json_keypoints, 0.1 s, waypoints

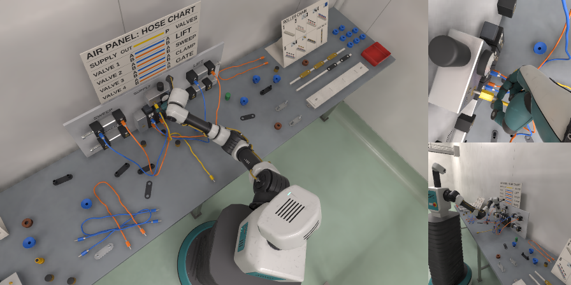R 521 -509 1086, 72 24 -65, -45 -54 -71, 0, tips 18 35 106, 19 50 108, 6 45 63, -10 43 56, -22 42 51. Base. Camera 245 167 2301, -1 -44 -90, -97 -21 11
{"arm": {"points": [433.9, -538.2, 1163.7, 525.2, -504.0, 1093.1, 516.2, -514.8, 1078.9], "thumb": [18.4, 34.8, 106.4], "index": [19.2, 50.2, 108.2], "middle": [6.4, 45.1, 62.9], "ring": [-9.8, 43.1, 55.6], "little": [-22.2, 41.7, 50.6]}, "base": [0.0, 0.0, 0.000]}

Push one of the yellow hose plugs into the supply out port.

{"arm": {"points": [432.5, -541.8, 1173.2, 523.9, -507.5, 1102.7, 514.7, -518.5, 1088.5], "thumb": [19.4, 49.2, 98.5], "index": [23.0, 36.3, 97.4], "middle": [6.3, 45.2, 62.9], "ring": [-9.8, 43.2, 55.3], "little": [-21.9, 41.7, 50.7]}, "base": [0.1, 0.0, 0.000]}
